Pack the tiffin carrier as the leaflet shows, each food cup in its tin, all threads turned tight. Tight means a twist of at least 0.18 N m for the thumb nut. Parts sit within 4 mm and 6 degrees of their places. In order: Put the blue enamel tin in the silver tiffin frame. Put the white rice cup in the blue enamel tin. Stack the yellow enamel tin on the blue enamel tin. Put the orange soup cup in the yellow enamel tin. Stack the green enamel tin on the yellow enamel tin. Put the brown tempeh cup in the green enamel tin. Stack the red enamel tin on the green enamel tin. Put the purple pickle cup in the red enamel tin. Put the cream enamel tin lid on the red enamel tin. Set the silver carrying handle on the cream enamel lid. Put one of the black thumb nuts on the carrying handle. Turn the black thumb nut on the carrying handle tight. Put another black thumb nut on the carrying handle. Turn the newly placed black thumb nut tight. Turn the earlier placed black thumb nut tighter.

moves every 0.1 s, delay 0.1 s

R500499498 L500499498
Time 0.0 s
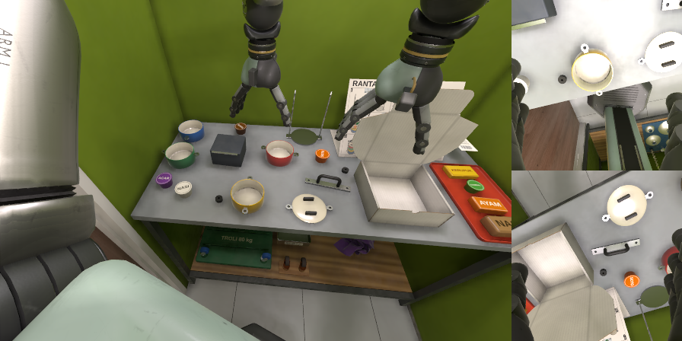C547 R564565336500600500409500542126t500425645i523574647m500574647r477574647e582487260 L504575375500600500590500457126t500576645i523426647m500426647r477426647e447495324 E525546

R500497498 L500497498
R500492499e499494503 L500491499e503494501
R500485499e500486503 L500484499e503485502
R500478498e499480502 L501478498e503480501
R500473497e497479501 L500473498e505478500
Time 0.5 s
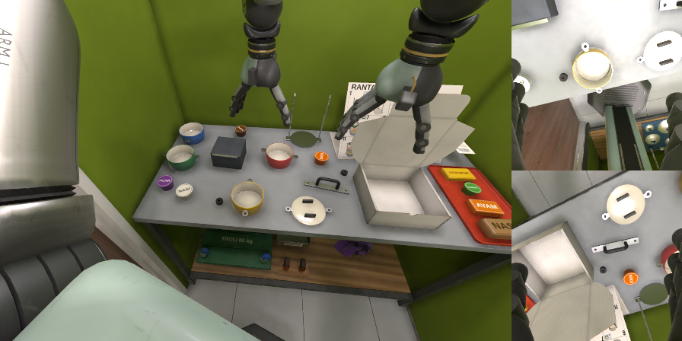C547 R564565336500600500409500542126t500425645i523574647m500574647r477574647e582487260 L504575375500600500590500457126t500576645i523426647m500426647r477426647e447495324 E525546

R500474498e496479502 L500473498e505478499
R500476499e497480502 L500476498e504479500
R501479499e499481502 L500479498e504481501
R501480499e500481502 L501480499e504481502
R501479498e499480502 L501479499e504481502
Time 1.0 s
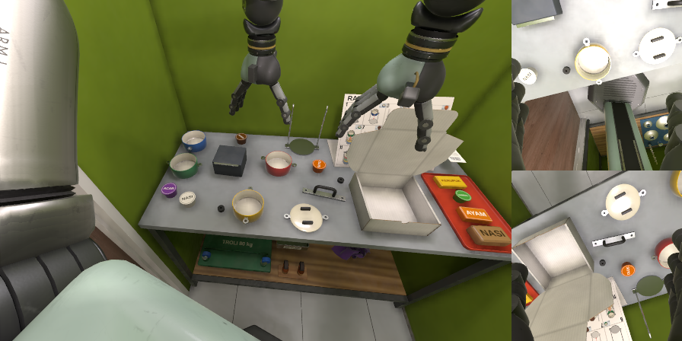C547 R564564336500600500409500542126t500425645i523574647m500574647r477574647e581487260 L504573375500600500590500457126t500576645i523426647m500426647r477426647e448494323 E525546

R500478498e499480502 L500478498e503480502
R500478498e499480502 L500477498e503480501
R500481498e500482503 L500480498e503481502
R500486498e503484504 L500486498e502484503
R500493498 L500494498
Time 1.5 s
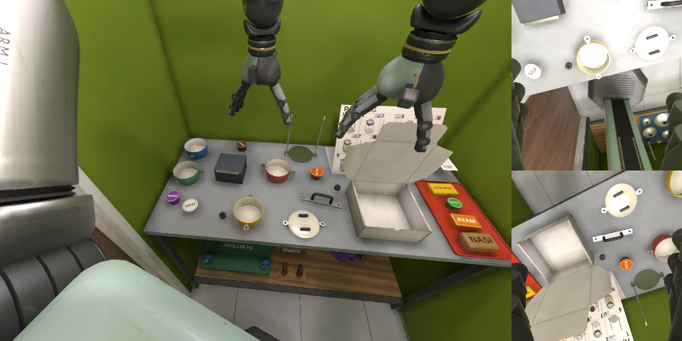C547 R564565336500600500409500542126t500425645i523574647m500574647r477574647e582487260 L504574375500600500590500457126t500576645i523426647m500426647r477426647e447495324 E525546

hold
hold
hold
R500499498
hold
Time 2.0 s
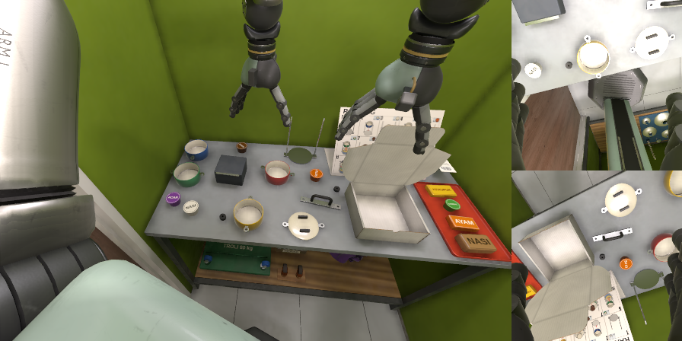C547 R564565336500600499409500542126t500425645i523574647m500574647r477574647e582487260 L504575375500600500590500457126t500576645i523426647m500426647r477426647e447495324 E525546

L501500498
L502505497500501500500
L503513495499502501500
L504520493499503502500e505512510
L506527490499503502500e504517514
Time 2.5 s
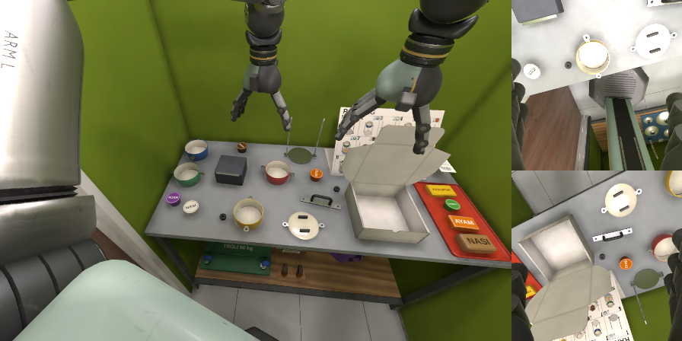C547 R564565336500600500409500542126t500425645i523574647m500574647r477574647e582487260 L505580373499600499589501455126t500576645i523426647m500426647r477426647e448497326 E525546

L507533488499504502500e503521515
L508538485498505501500e504524516
L510542481498506501500e503528518
L511545477498507500500e502531519
L511547473498507499500e501535518
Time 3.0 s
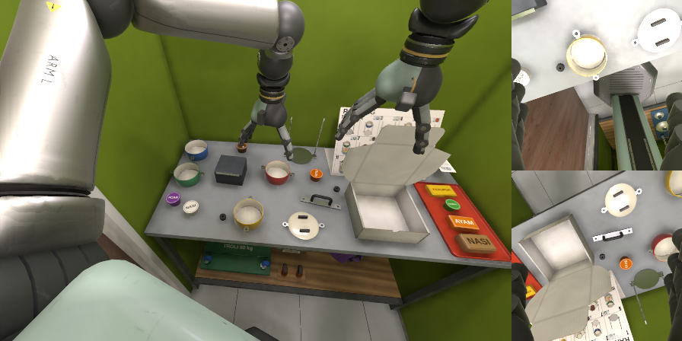C547 R564566336500600500409500542126t500425645i523574647m500574647r477574647e582487260 L510602365496600496584501446126t500576645i523426647m500426647r477426647e448511335 E525546

L512548470498507498500e500540518
L513547467499507497500e499540516
L513544464499506495500e497542514
L513541462499505494500e495545512
L512538460499504493500e493548510
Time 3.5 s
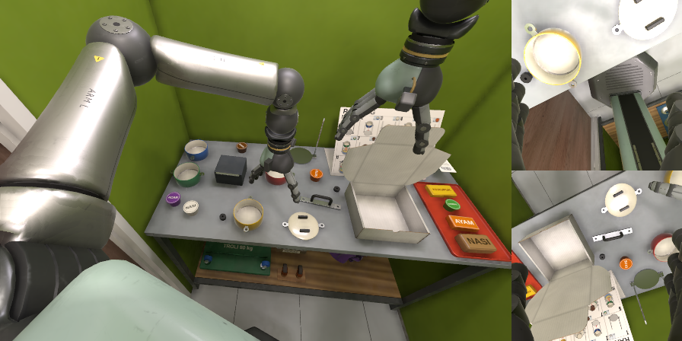C547 R563565336500600500409500542126t500425645i523574647m500574647r477574647e582487260 L517628347501600494577495436126t500576645i523426647m500426647r477426647e446533343 E525546

L512533460499503492500e492548507
L512529461500502491500e491546504
Re499502503 L512524462500501490500e488545501
L511518464500499489500e486544498
L509514467500498489500e486543495
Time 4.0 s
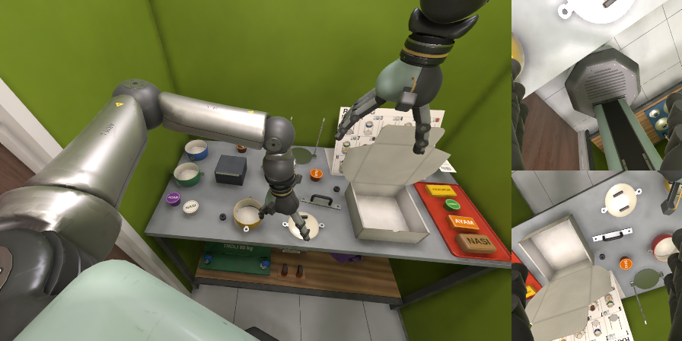C547 R564565336500600500409500542126t500425645i523574647m500574647r477574647e582487260 L523643327518598493573482434126t500576645i523426647m500426647r477426647e441557345 E525546

L507510470500497489500e484539493
L506506474501495489500e485535491
L505503477501494490500e485533490
L504501480501495491500e485529490
L502500484501495492500e488525489
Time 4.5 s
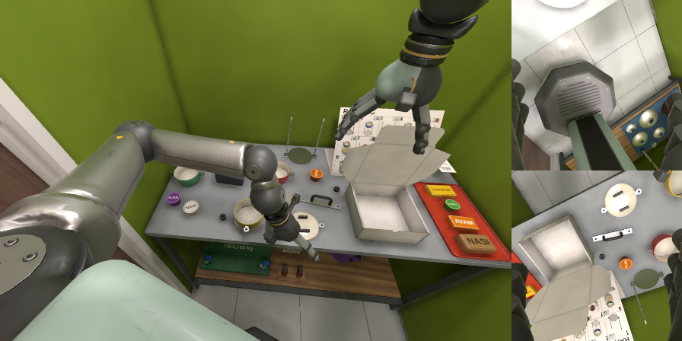C547 R564565336500600500409500542126t500425645i523574647m500574647r477574647e582487260 L527646314536593497574469440126t500576645i523426647m500426647r477426647e432576340 E525546

L501498487501495493500e487522490
L500497489501495494500e489518491
L500498491500495495500e489514492
L500498494500496496500e492511493
L500497496501497497500e494508495
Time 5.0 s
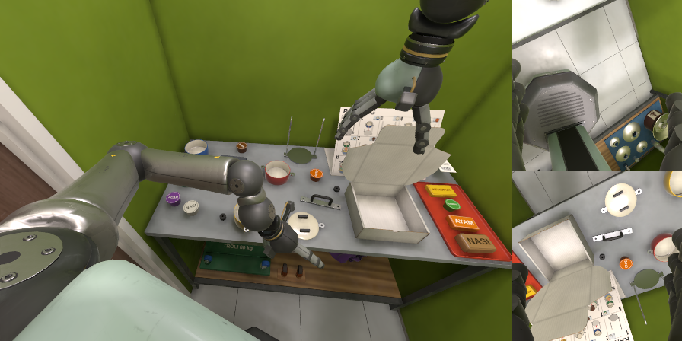C547 R564565336500600500409500542126t500425645i523574647m500574647r477574647e582487260 L527645310546589502575462446126t500576645i523426647m500426647r477426647e427585336 E525546

L500498496e497505497
hold
hold
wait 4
L500499498
L500498497
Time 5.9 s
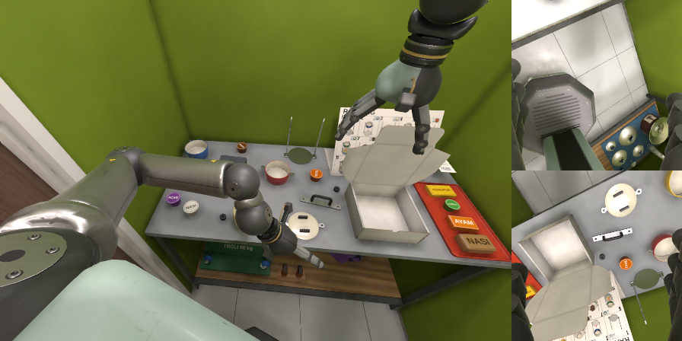C547 R564566336500600499409500542126t500425645i523574647m500574647r477574647e582487260 L527645309547588503575461447126t500576645i523426647m500426647r477426647e426586335 E525546

hold
hold
hold
L501500499500499500500
L504501498499498499500
L508503496498495497500
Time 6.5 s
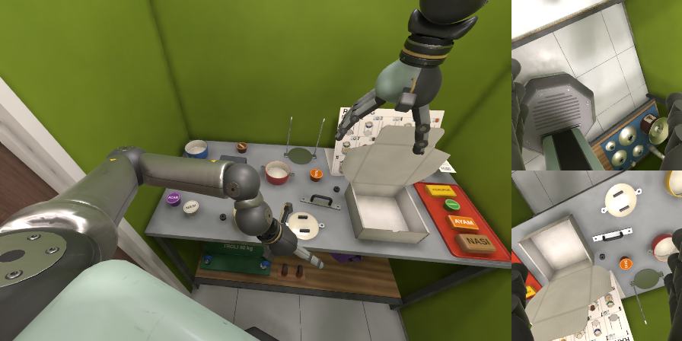C547 R564566336500600500409500542126t500425645i523574647m500574647r477574647e582487260 L528645309547588503576461448126t500576645i523426647m500426647r477426647e427587335 E525546

L512504495496492495500e499515493
L514506494495489494500e499521489
L516507494494485493500e499524486
L518509494493482492500e499526483
L517512495491479493500e498529480
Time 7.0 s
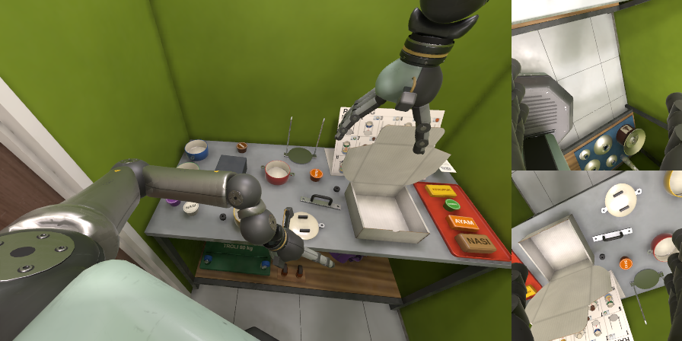C547 R564565336500600500409500542126t500425645i523574647m500574647r477574647e582487260 L535649306555583506580449468126t500576645i523426647m500426647r477426647e426598329 E525546

L514515497490476493500e496531475
L510518499490473494500e495532472
L504521499489471496500e495532469
L498524499489469498500e494530467
L492527498489469499500e492527465
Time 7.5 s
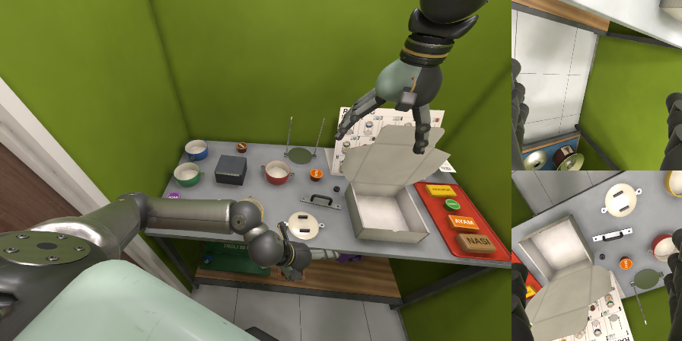C547 R564565336500600499409500542126t500425645i523574647m500574647r477574647e582487260 L540659306557580518578440519126t500576645i523426647m500426647r477426647e424614314 E525546

L486530497489470501500e491524463
L481530496489471503500e492521464
L477530493490472505500e493518466
L476528491492475506500e494514469
L476525489493478506500e494511472
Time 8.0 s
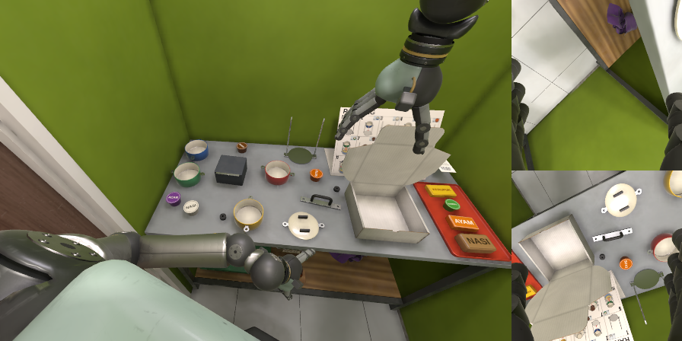C547 R564565336500600500409500542126t500425645i523574647m500574647r477574647e582487261 L530676304540587528556452568126t500576645i523426647m500426647r477426647e420625294 E525546

L477521490494482506500e495508477
L481516491495486505500
L487511492497490504500
L493506495498495502500
hold
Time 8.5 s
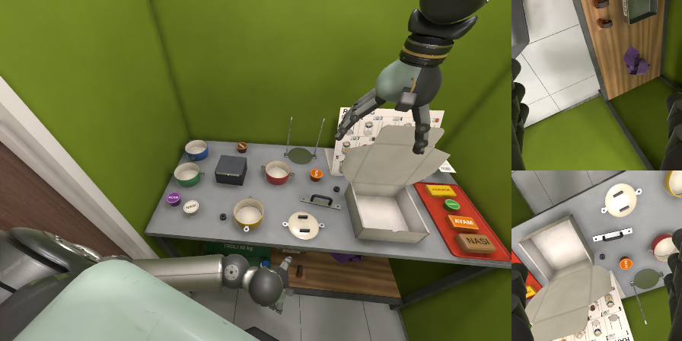C547 R564565336500600500409500542126t500425645i523574647m500574647r477574647e582487261 L520685300524593529539464585126t500576645i523426647m500426647r477426647e418628286 E525546

hold
L500499499501500500500
hold
hold
L501499498499498500500
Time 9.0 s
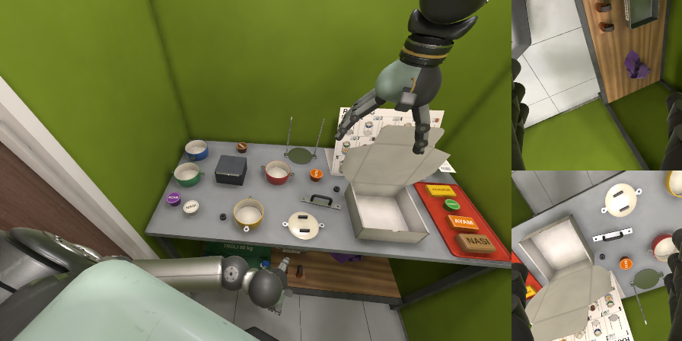C547 R564566336500600499409500542126t500425645i523574647m500574647r477574647e582487261 L519685300523593529538464585126t500576645i523426647m500426647r477426647e417628287 E525546

L501498497498493499500
L501497497496487497500
L501496497493481495500
L499497496491475494500
L494498496490469495500
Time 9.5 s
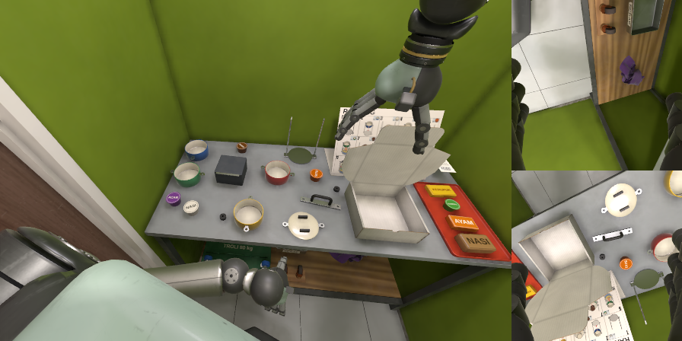C547 R564566336500600499409500542126t500425645i523574647m500574647r477574647e582487261 L520684299522594526515471594126t500576645i523426647m500426647r477426647e418632275 E525546

L488499496488465496500
L481502495486460496500
L473506493486456498500e503502451
L464509491486455501500e503498451
L456512487485454503500
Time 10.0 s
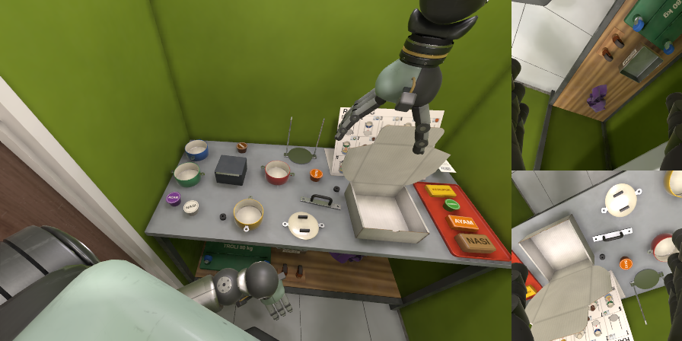C547 R564565336500600499409500542126t500425645i523574647m500574647r477574647e582487261 L510686296513598515445495583126t500576645i523426647m500426647r477426647e420633248 E525546

L452514482485455505500
L448514478486456508500
L448512475487460509500e503486458
L452509474489465510500e504486462
L457507474491470510500e502486470
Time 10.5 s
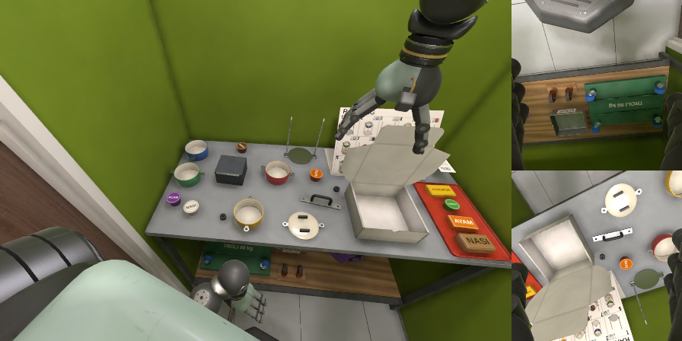C547 R564566337500600499409500542126t500425645i523574647m500574647r477574647e582488261 L482693284498600491402499518126t500576645i523426647m500426647r477426647e422626222 E525546

L465505478493477508500
L475503483495484506500
L486501490497491504500
L495500496499497502500
L499499499
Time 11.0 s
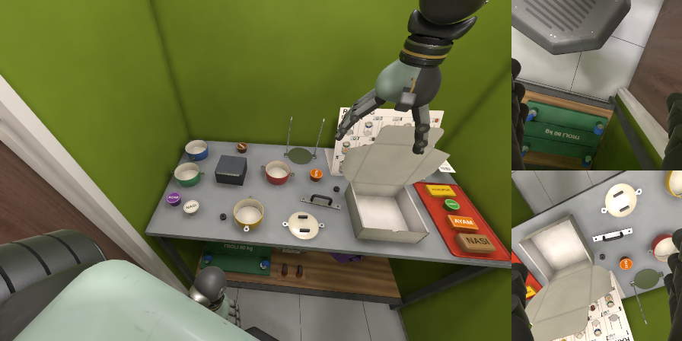C546 R564566337500600500409500542126t500425645i523574647m500574647r477574647e582488261 L468695275491597479402488485126t500576645i523426647m500426647r477426647e422622214 E525546

hold
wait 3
L500500500
hold
hold
hold
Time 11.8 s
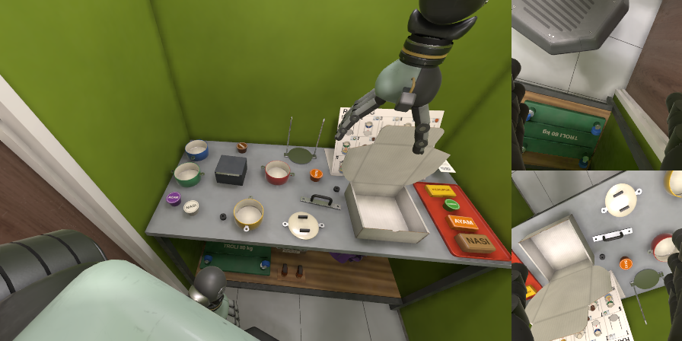C547 R564566337500600500409500542126t500425645i523574647m500574647r477574647e582488261 L468695275491597479402488485126t500576645i523426647m500426647r477426647e422622214 E525546

E492500
E470500
E437499
E405499
E381499
E371499
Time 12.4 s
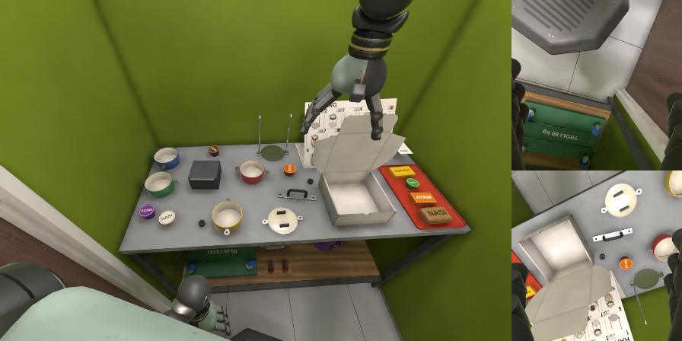C546 R532566350500600499401500516126t500425645i523574647m500574647r477574647e570488282 L457695264497597478410488459126t500576645i523426647m500426647r477426647e429622193 E509546

E377499
E399499
E433499
hold
hold
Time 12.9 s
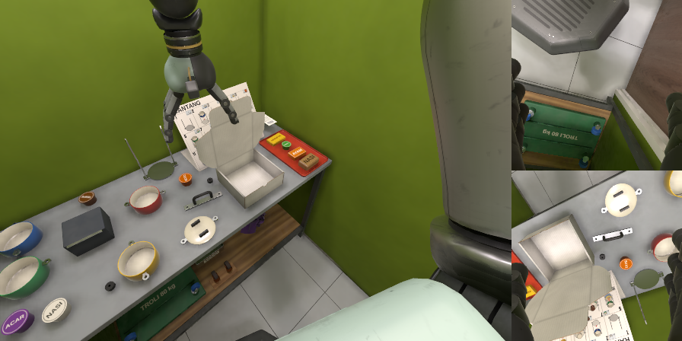C546 R464566348500600500408500461126t500425645i523574647m500574647r477574647e532488311 L445695236509597479445488417126t500576645i523426647m500426647r477426647e459622161 E477546

hold
hold
hold
hold
R509499501500498500500
R519499503500496500500t500501500
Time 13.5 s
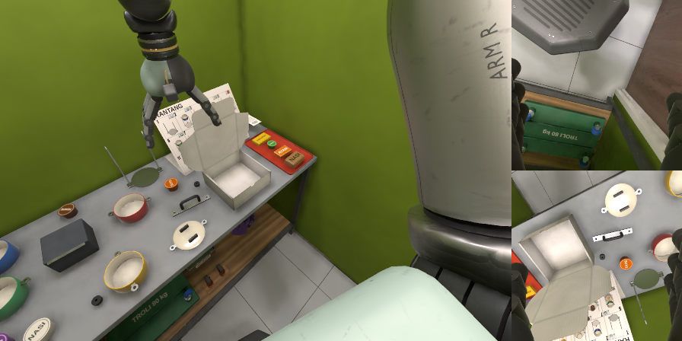C546 R461566347500600500409500458126t500425645i523574647m500574647r477574647e531488312 L445695234510597480447488416126t500576645i523426647m500426647r477426647e461622160 E476546

R533499506500493500500t500505502i500498501m500498501r500498501
R545499509500490500500t500501500i500499500m500499500r500499500
R553499512500489500500t500502500e544493500
R555500512500488500500t500506502i500497501m500497501r500497501e544494497
R555499511500488500500t500499499i500500499m500500499r500500499e543496496
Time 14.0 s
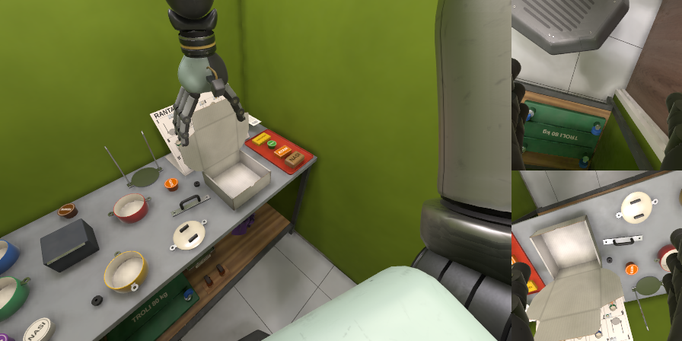C546 R482566352500600500417500444126t500428646i523572647m500572647r477572647e551485313 L445695234510597480447488416126t500576645i523426647m500426647r477426647e461622160 E476546

R554499511500488500500t500501500i500499500m500499500r500499500e540498495
R553499511500488500500t500505502i500498501m500497501r500497501e538503497
R553500511500488499500t500499500i500501500m500501500r500501500e538507499
R553500511501488499500t500498499i500500499m500500499r500500499
R553499512501488499500i500500499m500501499r500501499
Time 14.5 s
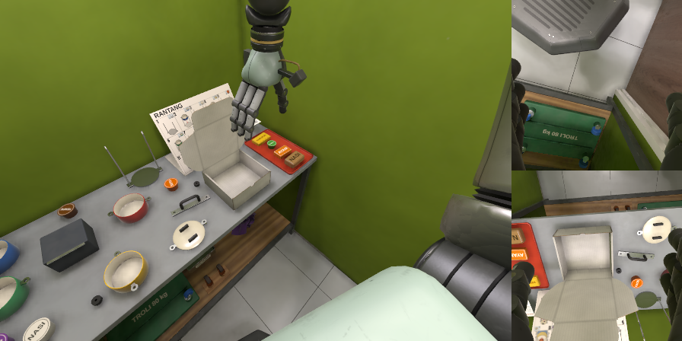C546 R511566359500600500432500427123t500430647i523571647m500571647r477571647e573486311 L445695234510597480447488416126t500576645i523426647m500426647r477426647e461622160 E476546

R551499510500489499500
R546499509500490500500
R535499507500492500500
R522499504500495499500
R510499501
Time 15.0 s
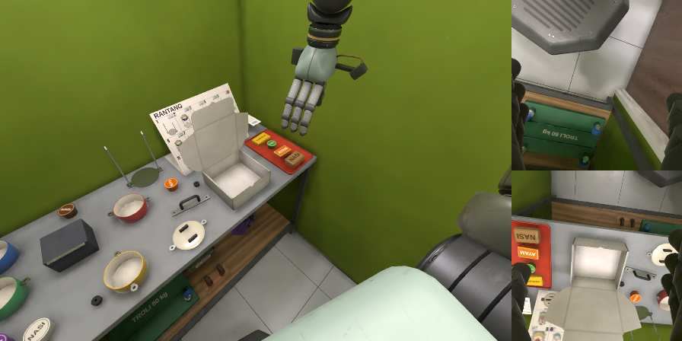C546 R535566365499600500446499416126t500428645i523571647m500571647r477571647e585489308 L445695234509597480447487416126t500576645i523426647m500426647r477426647e461622160 E476546

R502499499501499499500
hold
R499499498500500500500
hold
B501500504
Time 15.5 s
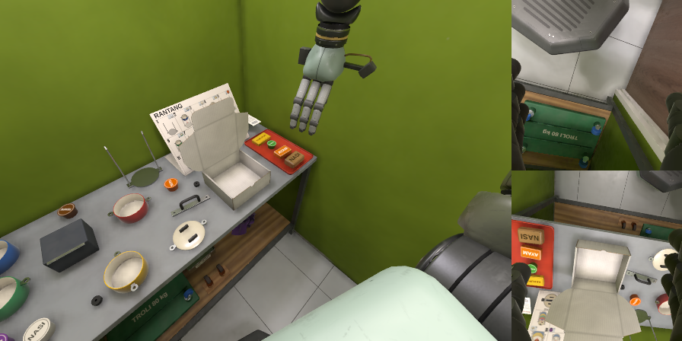C546 R536566365500600500448500415126t500427645i523571647m500571647r477571647e586489308 L445695234509597480447488416126t500576645i523426647m500426647r477426647e461622160 E476546

B502500510
R499499499 B504500518
B505500525
B507501532
B508501538
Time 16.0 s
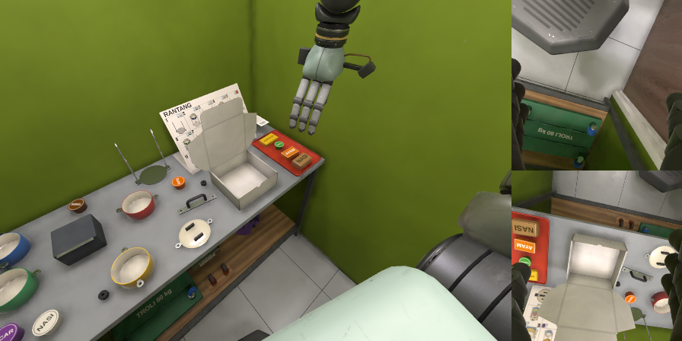C546 R536566365500600500448500415126t500427645i523571647m500571647r477571647e584489309 L445695234509597480447487416126t500576645i523426647m500426647r477426647e461622160 E476546

B510501546
B511501552
B512501557
B513501562
B514501567
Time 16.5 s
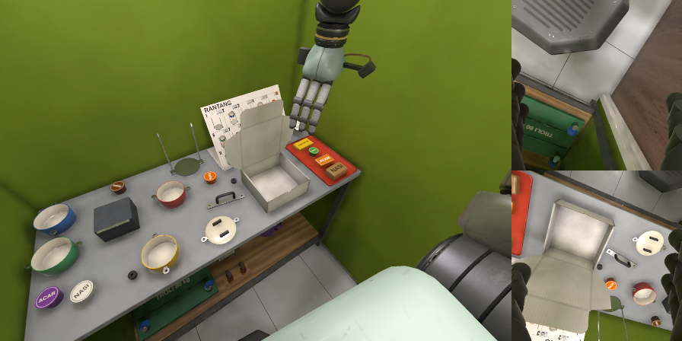C546 R536566365500600500448500415126t500427645i523571647m500571647r477571647e583489311 L445695234509597480447487416126t500576645i523426647m500426647r477426647e462622160 E476546

B515502571
B516502575
B517502578
B517502580
B517502581
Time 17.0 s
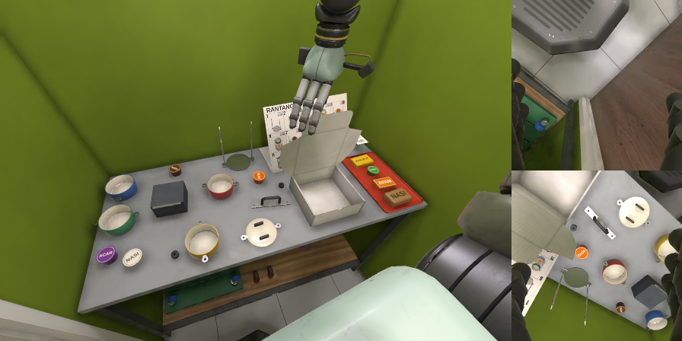C546 R536566365500600500448500415126t500427645i523571647m500571647r477571647e583489311 L445695234509597480447487416126t500576645i523426647m500426647r477426647e462622159 E476546

B518502584
B518502585
B517502583
B517502583
B518502582
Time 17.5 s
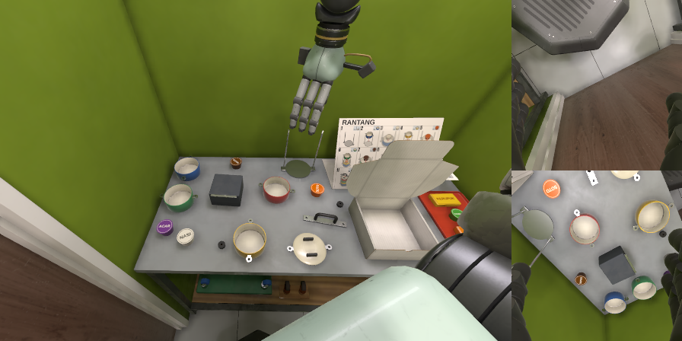C546 R536566365500600500448500415126t500427645i523571647m500571647r477571647e582489311 L445695234509597480447487416126t500576645i523426647m500426647r477426647e462622159 E476546

B517502579
B516502577
B515502574
B515502569
B514501564
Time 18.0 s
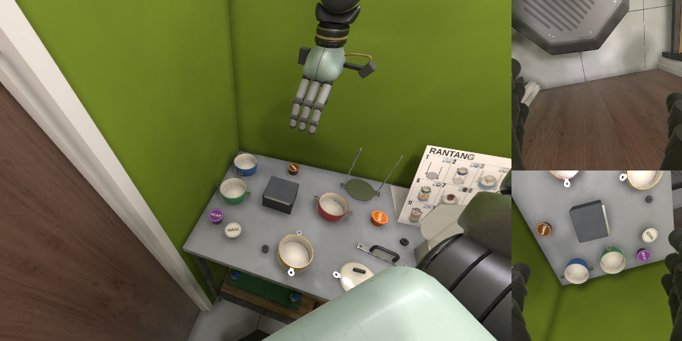C546 R536566365500600500448500415126t500427645i523571647m500571647r477571647e583489310 L445695234509597480447487416126t500576645i523426647m500426647r477426647e462622159 E476546

B513501560
B511501554
B510501548
B509501542
B508501536
